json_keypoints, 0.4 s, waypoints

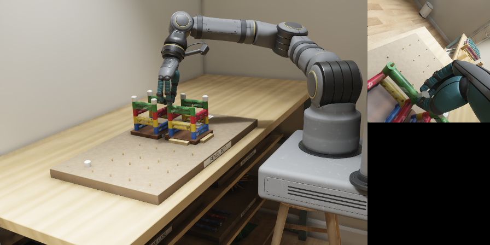R 469 79 938, 0 0 -100, -7 100 0, 9, tips 13 28 104, 18 50 106, 3 51 105. Base. Camera -145 999 1230, 50 -81 -31, -86 -52 -5
{"arm": {"points": [469.6, 79.3, 1058.5, 470.3, 64.7, 938.5, 468.3, 93.8, 938.5], "thumb": [12.7, 28.4, 104.2], "index": [17.8, 49.6, 105.8], "middle": [2.9, 50.6, 104.9]}, "base": [0.0, 0.0, 0.000]}

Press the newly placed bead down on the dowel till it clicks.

{"arm": {"points": [469.4, 79.6, 1061.6, 469.8, 69.5, 941.6, 468.5, 89.5, 941.6], "thumb": [13.6, 35.6, 102.2], "index": [16.9, 42.6, 103.7], "middle": [3.1, 48.0, 103.9]}, "base": [0.1, 0.0, 0.000]}
